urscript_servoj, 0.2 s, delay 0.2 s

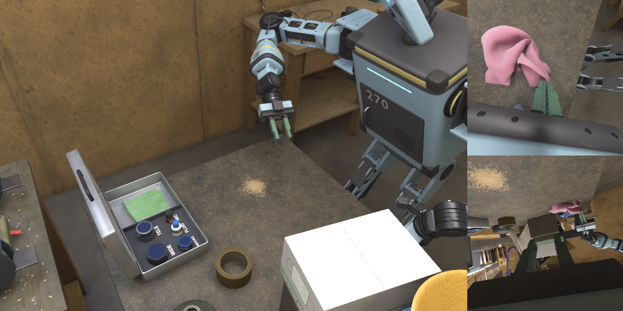R joints 105 71 -104 128 124 -16 126, 421 -139 172, 27 86 -42, -95 30 0, 32. L joints 102 86 -107 129 -85 43 -47, 339 280 60, 10 -54 -84, -98 -18 -1, 2. Torso joints 437. Base. Camera 1054 643 930, -38 -66 -65, -87 50 0
servoj([1.8410, 1.2351, -1.8136, 2.2264, 2.1683, -0.2830, 2.2010]) # right
rq_move(181) # right
servoj([1.7758, 1.4968, -1.8685, 2.2599, -1.4756, 0.7430, -0.8174]) # left
rq_move(251) # left
set_torso([0.437])
set_base([0.000, 0.000, 0.0000])

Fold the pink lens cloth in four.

servoj([1.8706, 1.4625, -1.7496, 2.3218, -1.4516, 0.9285, -0.6780]) # left
rq_move(248) # left
